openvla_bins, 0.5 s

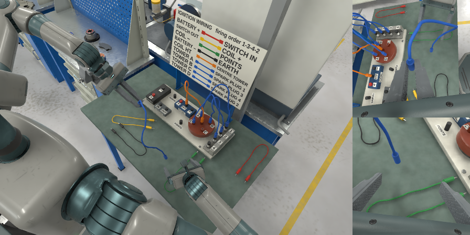R 13 226 1004, -25 -11 96, 94 -27 21, 120. L -158 -62 887, 60 61 52, -51 79 -33, 14. Base. Camera 1005, 1 -61 -80

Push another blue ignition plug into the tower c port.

128 128 128 128 128 128 240 150 191 158 94 122 116 0 128 128 128
